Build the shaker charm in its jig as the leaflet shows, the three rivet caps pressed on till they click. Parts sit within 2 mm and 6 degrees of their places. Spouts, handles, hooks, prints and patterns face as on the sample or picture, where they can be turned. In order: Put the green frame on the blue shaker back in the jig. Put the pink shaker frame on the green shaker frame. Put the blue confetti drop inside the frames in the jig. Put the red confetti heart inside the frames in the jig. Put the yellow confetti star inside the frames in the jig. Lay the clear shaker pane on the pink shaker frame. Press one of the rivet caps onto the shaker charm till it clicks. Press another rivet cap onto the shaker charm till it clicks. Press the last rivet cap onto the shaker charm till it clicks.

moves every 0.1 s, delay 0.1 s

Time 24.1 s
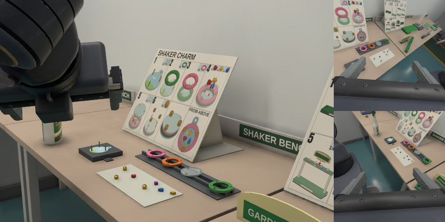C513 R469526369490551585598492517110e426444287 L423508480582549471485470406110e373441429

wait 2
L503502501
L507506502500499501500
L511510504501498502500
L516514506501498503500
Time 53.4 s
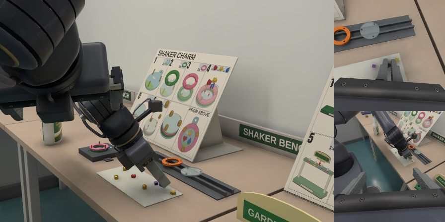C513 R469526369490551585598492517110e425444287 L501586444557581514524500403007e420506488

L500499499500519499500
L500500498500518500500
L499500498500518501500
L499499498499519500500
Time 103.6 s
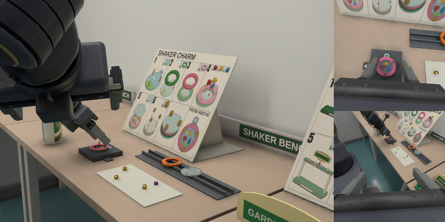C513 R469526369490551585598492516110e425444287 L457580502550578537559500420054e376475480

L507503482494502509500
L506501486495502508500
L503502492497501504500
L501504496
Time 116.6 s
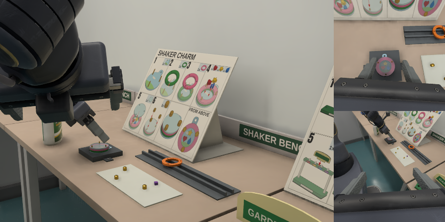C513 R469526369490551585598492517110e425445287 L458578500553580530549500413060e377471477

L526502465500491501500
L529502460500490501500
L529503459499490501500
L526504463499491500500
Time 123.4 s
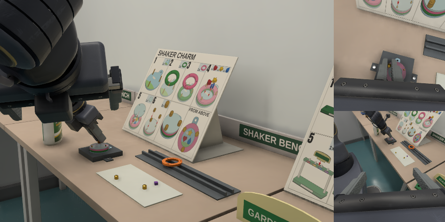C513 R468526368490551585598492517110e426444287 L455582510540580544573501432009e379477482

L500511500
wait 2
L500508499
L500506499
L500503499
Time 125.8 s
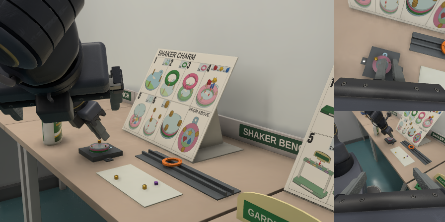C513 R469526369490551585598492517110e425445287 L460578497541581542572500431020e383474480

L518502451500502500500
L519502452500502500500
L517502455500502500500
L515502459500502500500e532517507
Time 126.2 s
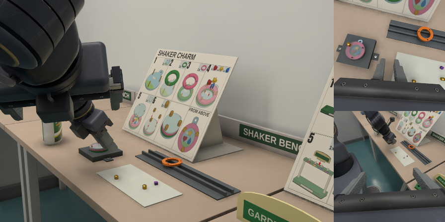C513 R469526369490551585598492517110e425445287 L468579476542581541570500429020e396480483

L513504464500502500500
L510506473
L506508483
L503508491
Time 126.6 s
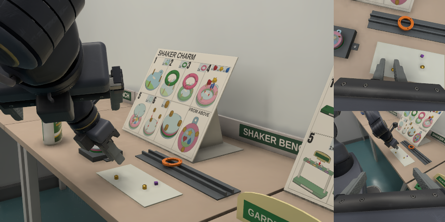C513 R469526369490551585598492516110e426444287 L473581463543581540569500427020e407487485

L501507496
L499505499
L499502500
hold
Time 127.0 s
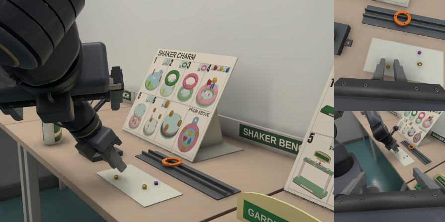C513 R469526369490551585598492517110e426444287 L473584461543581540569500427020e409489486

hold
hold
L499501499
L499504499
L499507499
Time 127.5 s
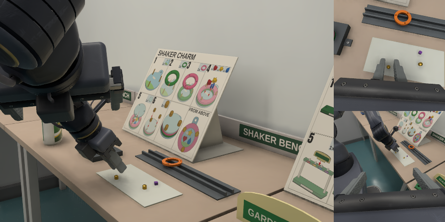C513 R469526369490551585598492517110e426444287 L473585461543581540569500427020e410490486

L498509499
L498508499
L498505500
L499502500
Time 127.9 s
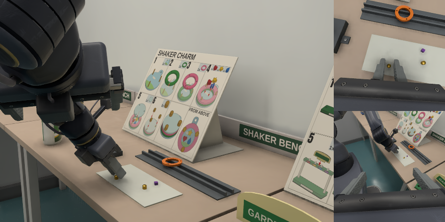C513 R469526369490551585598492517110e426444287 L473588461543581540569500427020e411494487

hold
hold
L500499499500501500480
hold
L499499500500500500500
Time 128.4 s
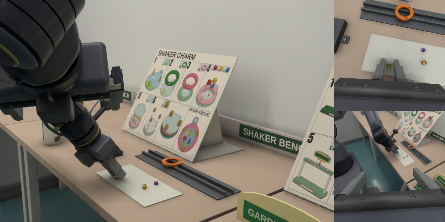C513 R469526369490551585598492517110e426444287 L473588461543581540568500427020e411494487

L499500500
hold
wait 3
L499496499
L499491499
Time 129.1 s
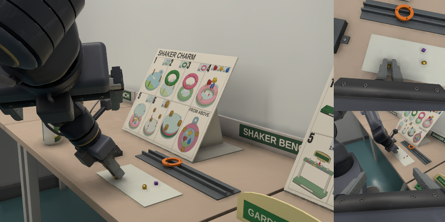C513 R469526369490551585598492517110e426444287 L473588461543581540568500427009e410493487

L500482499
L500477500
L499477501
L497481504
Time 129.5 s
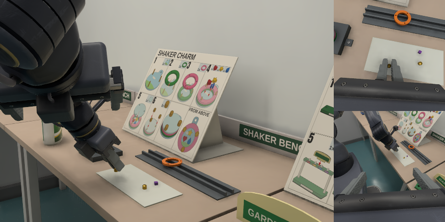C513 R469526369490551585598492517110e426444287 L473582461543581540568500427009e408487485

L493489510e482488497
L489496518500499500500e477493500
L484500528
L479500536500498500500
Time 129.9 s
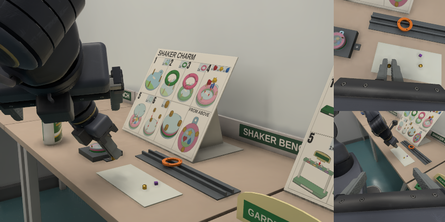C513 R469526369489551585598493517110e426444287 L471577465543581540568500427009e401481483

L475501541500498500500
L474501545500498500500
L474501546500498500500
L476501542501498500500
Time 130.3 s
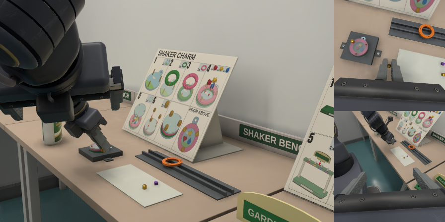C513 R469526369490551585598492517110e425445287 L460578485541581541571500429009e383474480

L478502536501498500500
L484502527
L488503519
L493503510
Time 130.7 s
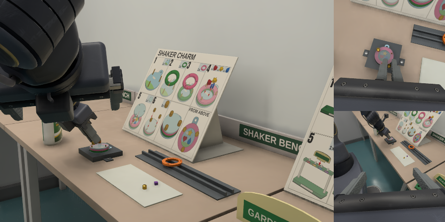C513 R469526369490551585598492517110e425445287 L452579499540581542572500431009e377472478

L497503504
hold
hold
hold
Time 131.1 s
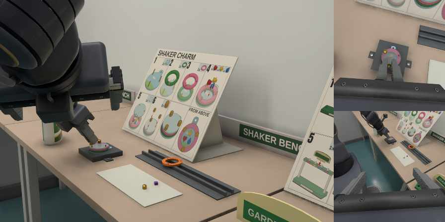C513 R469526369490551585598492517110e425445287 L451580501540581543572500431009e376473478

L500500499
hold
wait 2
L501501500
L501502500
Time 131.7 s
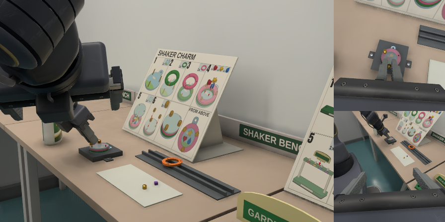C513 R469526369490551585598492517110e425445287 L451581501540581543572500431009e377474479

L501503500
L500503499
L500503499e496506504
hold
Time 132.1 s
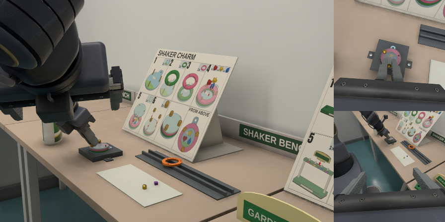C513 R469526369490551585598492517110e425445287 L451582501540581543572501431009e376475480

hold
L500503499
L500504499
L500506500
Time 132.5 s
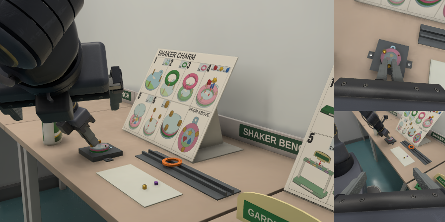C513 R469526369490551585598492517110e425445287 L451582501540581543572501431009e376476480

L500508500
L500510500
L501511500
L501511500498499500500
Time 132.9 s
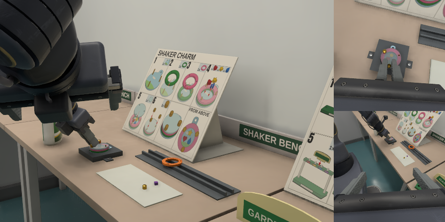C513 R468526368490551586598492517110e426444287 L451582501541580544572501431009e375477481

hold
hold
L500508500
L500506500
L500503499
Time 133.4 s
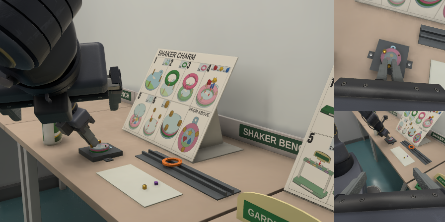C513 R468526369490551585598492516110e425445287 L451582501541580544572501431009e375477481

L500501499499500501510
L500501499499500500505
hold
hold
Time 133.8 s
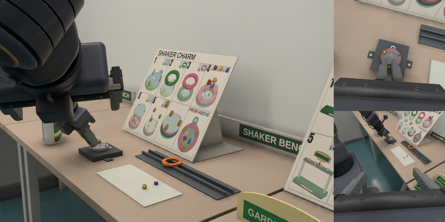C513 R469526369490551585598492517110e425445287 L451582501541581543573500431010e376476480

L500500500
hold
hold
hold
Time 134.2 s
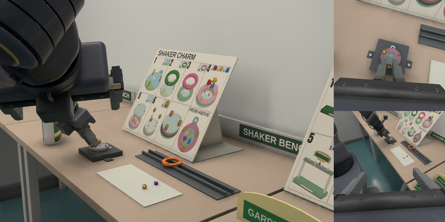C513 R469526369490551585598492517110e425445287 L451582501541581543572500431014e376476480

hold
L500495499
L500491499
L501488498
L502488495500501500500
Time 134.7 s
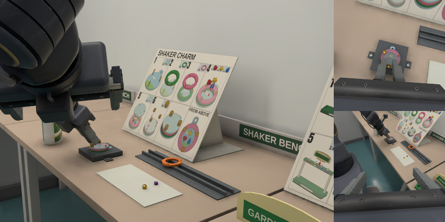C513 R469526369490551585598492517110e425445287 L451579501541581543573500431014e376473478

L507491489500502500500
L512496483500502500506
L518500475500503500500
L524501467500505500500
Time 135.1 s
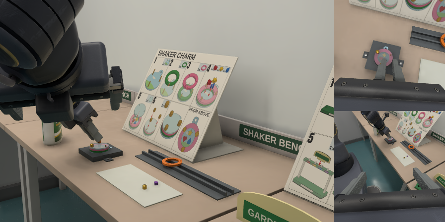C513 R469526369490551585598492517110e425445287 L456578494542581541570500429014e380472478

L529501462500505500500
L531501458500505500500
L532501456500506500500e534517512
L532501457500506500500e536518510
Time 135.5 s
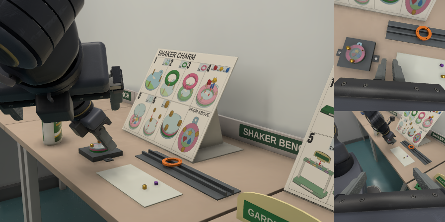C513 R469526369490551585598492517110e425444287 L469578477545581538564500423018e392478483

L532501457500506500500
L532501457500506500500
L530501459500506500500
L528502461500505500500
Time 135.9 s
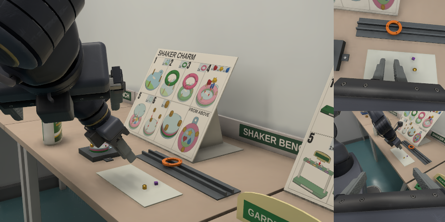C513 R469526369490551585598492516110e425444287 L483579459548581534557500418020e410485483

L522503469500504500500
L518505475500503499500e527516497
L510508485500502499500e517515500
L505509491e512512500
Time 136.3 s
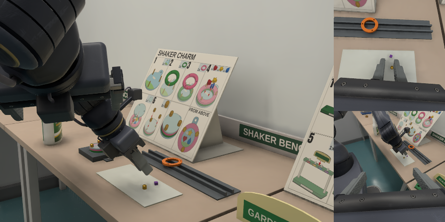C513 R469526369490551585598492517110e425444287 L491582448550581531553500415020e422491482

L502507496500501500500e506508501
L500504499
hold
L499500500
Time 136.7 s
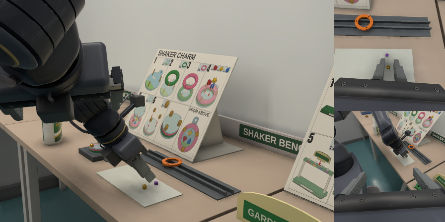C513 R469526369490551585598492517110e425444287 L491584447550581531553500415020e424493482

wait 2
L499501500
L499504500
L499507499
L498510499
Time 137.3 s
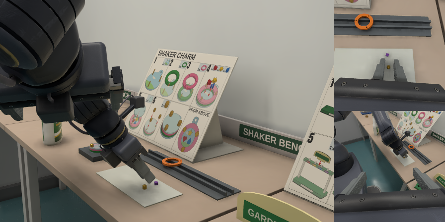C513 R469526369490551585598492517110e425444287 L491585447550581531553500415020e425495482

L499508500
L499505500
L499502500
hold
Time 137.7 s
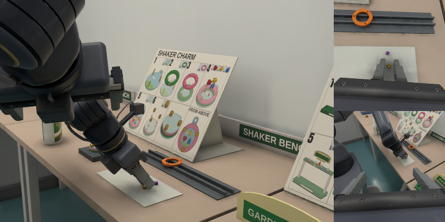C513 R469526369490551585598492517110e425444287 L491588447550581531553500415020e425497483

hold
L499499499500500500480
hold
hold
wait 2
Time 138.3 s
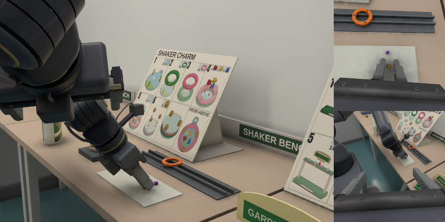C513 R469526369490551585598492517110e425444287 L491588447550581531553500415016e425497483

hold
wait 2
L500495500
L500490500
L499482499
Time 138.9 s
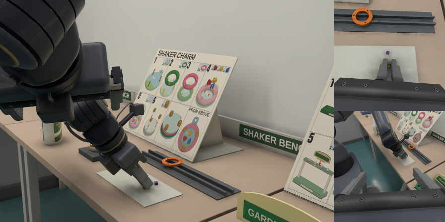C513 R469526369490551585598492517110e425444287 L491587447550581531553500415009e425495482

L499476500
L498477501
L496482505
L492490513500498500500
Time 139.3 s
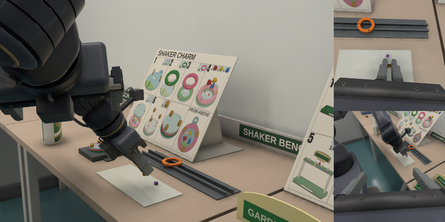C513 R469526369490551585598492517110e425444287 L491579448550581531553500415009e422488481

L487496521500497500500
L482500531500497500500e469494508
L477501539500496500500
L474501545500496500500
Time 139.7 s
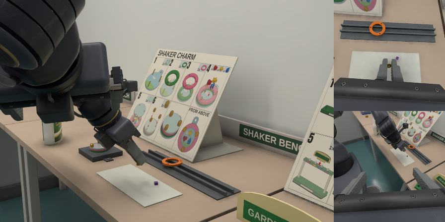C513 R469526369489551585598493517110e426444287 L485577459548581533556500417009e408483483

L473501547500496500500
L472501549500495500500
L472501548501495500500
L472501548501495500500e467492496
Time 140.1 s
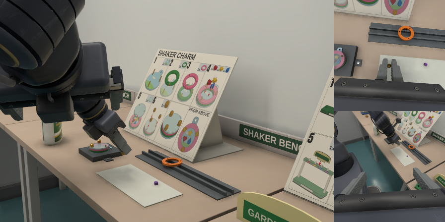C513 R469526369490551585598492517110e426444287 L473578479546581536561500421009e392477482

L473501546500495500500
L477501539500496500500
L482502530500497500500
L487503521501497500500
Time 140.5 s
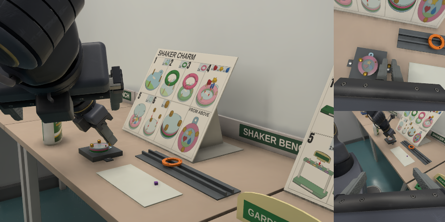C513 R469526369490551585598492517110e425445287 L463579498544581539566500425009e382475480

L492503512
L496502506
L499501501
hold
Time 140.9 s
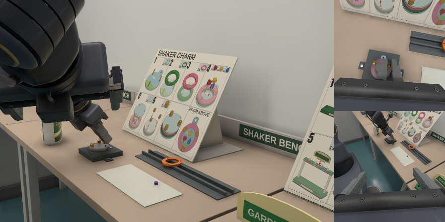C513 R469526369490551585598492517110e425445287 L460580503543581540568501426009e381476481

L500500499
hold
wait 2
L500500499
L501502499
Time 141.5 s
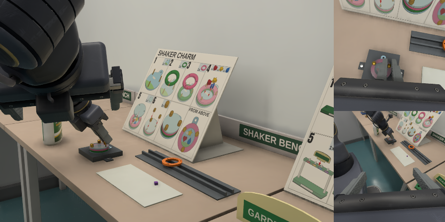C513 R469526369490551585598492517110e425445287 L460580503543581540568501426009e381476481

L501503499
L500503500
L500503499
hold
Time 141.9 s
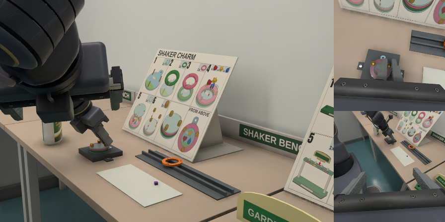C513 R469526369490551585598492517110e425444287 L461582503543581540568501426009e382478482

L499501499499500500500
hold
hold
L499502499500500500500
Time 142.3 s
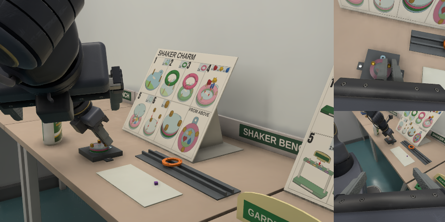C513 R469526369490551585598492517110e425444287 L461582503543581540568500426009e381478482

L500504500
L500506500
L500508500
L500509500
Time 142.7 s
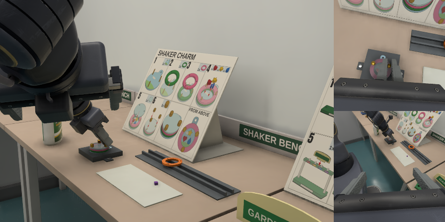C513 R469526369490551585598492517110e426444287 L461582503543580541568501426009e381479483

L500510500
L500511500
hold
hold
L500513500
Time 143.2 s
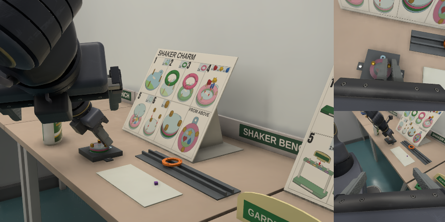C513 R468526368490551586598492517110e426444287 L461582503544580541568501426009e381479483

L500515500
L500517500
L500518501
L500519501
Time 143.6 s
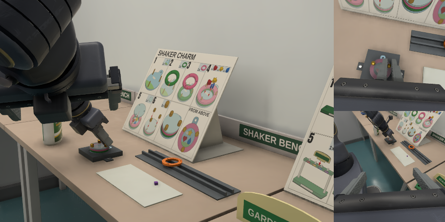C513 R468526368490551586598492517110e426444287 L461582503544580542568501426009e381480483

hold
hold
L500516501
L500514500
L500510500
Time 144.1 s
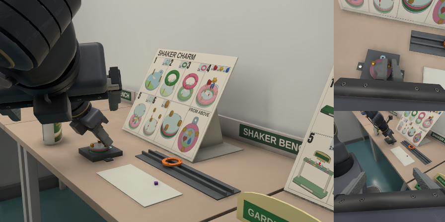C513 R468526368490551586598492516110e426445287 L461582503544580541568501426009e381480483

L500505500
L500503500
L500501499499500500510
L500500499499500500505
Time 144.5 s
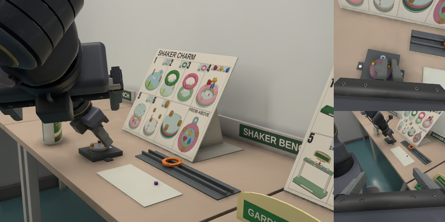C513 R469526369490551585598492517110e425445287 L461582503543581540568501426009e381478482

hold
hold
hold
hold
